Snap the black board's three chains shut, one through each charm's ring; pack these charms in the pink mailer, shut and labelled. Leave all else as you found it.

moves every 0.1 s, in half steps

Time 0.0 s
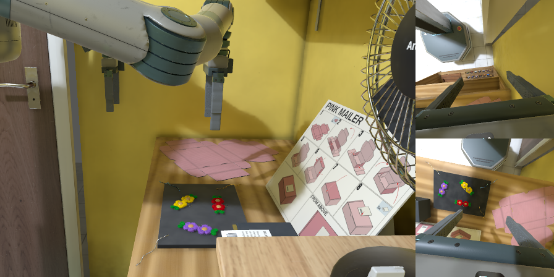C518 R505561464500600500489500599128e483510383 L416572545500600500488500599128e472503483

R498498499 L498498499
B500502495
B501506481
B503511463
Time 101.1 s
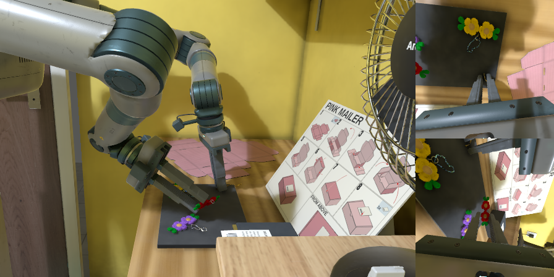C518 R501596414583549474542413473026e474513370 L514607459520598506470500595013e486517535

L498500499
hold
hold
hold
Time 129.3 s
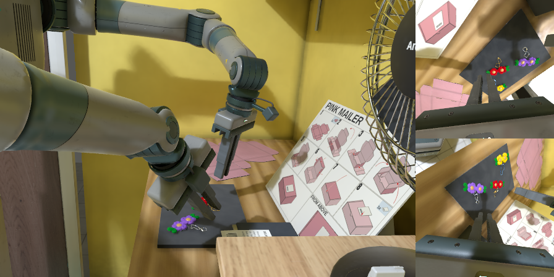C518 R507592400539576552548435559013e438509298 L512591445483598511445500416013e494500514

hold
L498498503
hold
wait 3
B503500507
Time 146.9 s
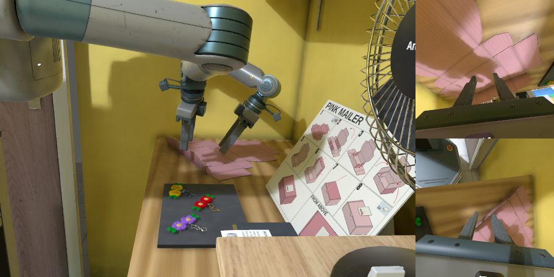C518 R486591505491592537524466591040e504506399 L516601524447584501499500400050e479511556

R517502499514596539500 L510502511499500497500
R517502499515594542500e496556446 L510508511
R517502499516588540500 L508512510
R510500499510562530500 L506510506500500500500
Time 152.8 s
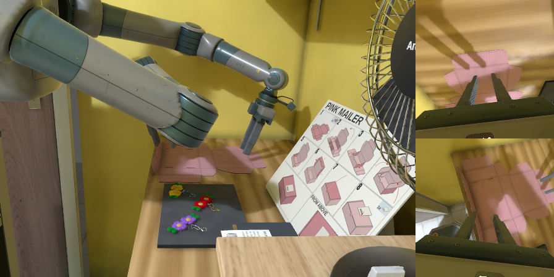C518 R470594508520592534591496458051e490545408 L539602524472596500512503401040e482509553

R533554515491592518500 L620512479504476451500e517500473
R526558516490586513500e465518565 L613522480503478453500
R514542511491560506500e482500550 L579520485502484466500
R507520504495532501500e497488528 L543512491
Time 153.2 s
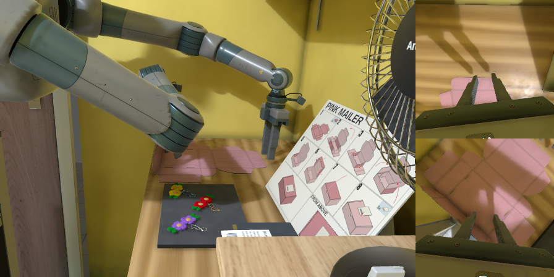C518 R475602511523595520564501423051e483550418 L556604521495600500525501403040e484509549

hold
L502498497
R498498499
hold
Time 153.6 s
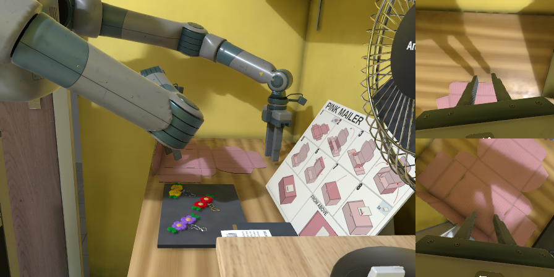C518 R476604511524596516557500418051e483550420 L560605520500600500527500404040e484509549

hold
hold
L497498501
hold
hold
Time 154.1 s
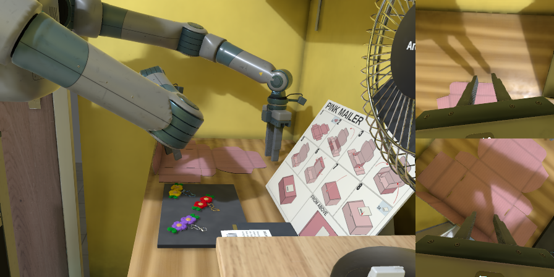C518 R476604511524596516557500418051e483550420 L560606520500600500527500404040e484509549

hold
R499498497
R501500498 L501498498
R501510498 L501506498
R501520498 L499514497
R499530497 L497522498
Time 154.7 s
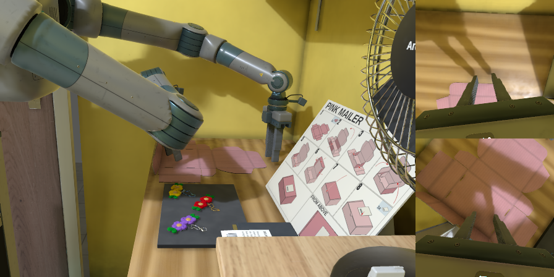C518 R476606511524596516557500418051e483550419 L560607521500600500527500404040e484510548

R499530497 L497524498
R498522499 L492516498
L486508496
L483502497
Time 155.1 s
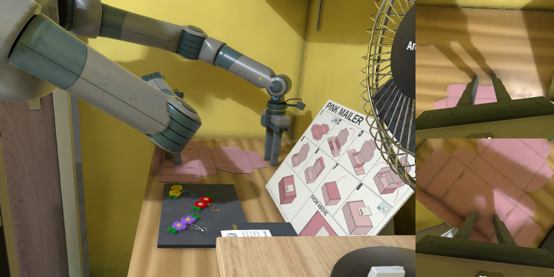C518 R476608511524596516557500418050e482551419 L559610520500600500527500404040e484512548

R498512499500500500500 L480500497
L485498498509500501500
L488496500518500501500
R499512497 L489492498524500503500
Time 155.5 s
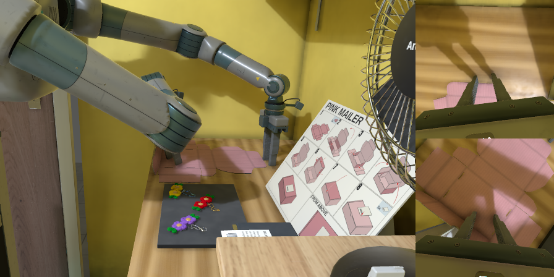C518 R476608511524596516557500418050e482551419 L558610520501600502526502404040e484511548

L489492498526498504500
L488490497520498505500
L488488497516498505500
L485486498511498505500
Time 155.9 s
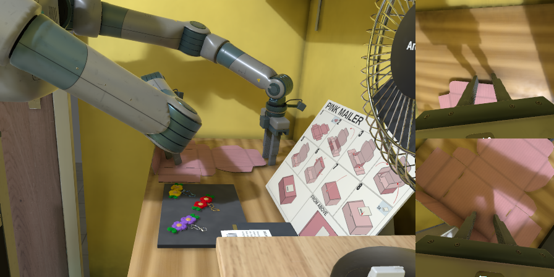C518 R476608511524596516557500418050e482551419 L557608520500599516526516405040e486508544

L483486497509502505500
L482492496505518508500
L479496496503538511500
L483500497502546513500
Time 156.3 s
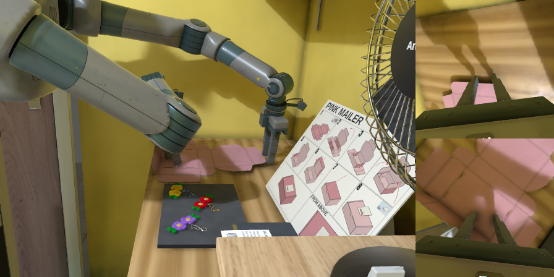C518 R476608511524596516557500418050e482551419 L556606520500598520516520403040e487507543

L487496499499542513500
L489476498487520513500
L485456498475500515500
L475442499468486514500
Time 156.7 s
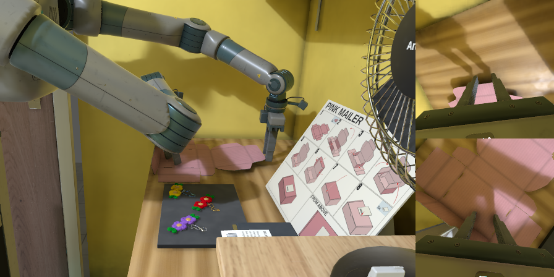C518 R475608511523596517557500418050e482551419 L556603520497599515500515401040e486506545

L466436498469484512500
L448426497482488510500
L430416495495494511500
L411414493509498512500
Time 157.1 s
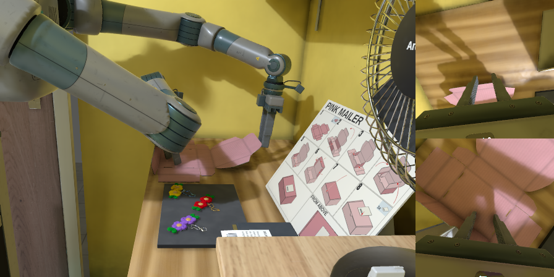C518 R475608511523596516557500418050e482551419 L549591519491600502508503400040e482500555

L397422492518500516500
Re498506496 L389438491526502516500e493442512
L381458491532502517500
L375480490538502518500
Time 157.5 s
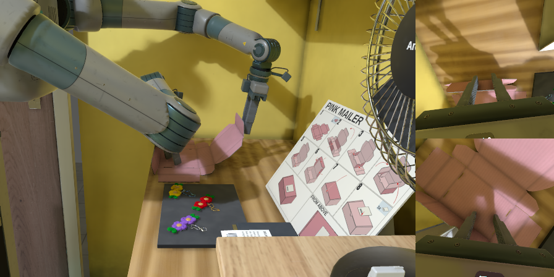C518 R475608511524596517557500418050e482552419 L532580518484598515507516402040e479490560

L375500490545502518500
L376518488546504514500
L380532490541504509500
L380548490528502508500
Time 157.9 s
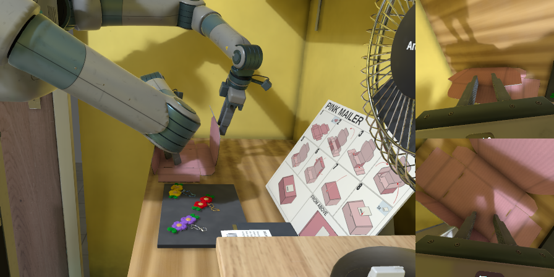C518 R475608511524596517557500418050e482552419 L511582516478589539503541409040e482488554

L395546492514500504500e505522491
L461508495e502504497
L534466502e507480485
L592434507495498501500
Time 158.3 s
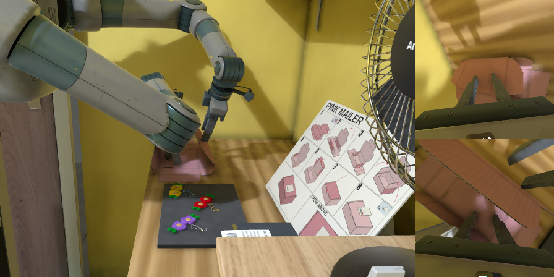C518 R475608511524596516557500418050e482552419 L502585516477586545502547412040e483489553

L615424507490498501500
L619422509484498500500
L616416510480498497500
L604404507476498497500
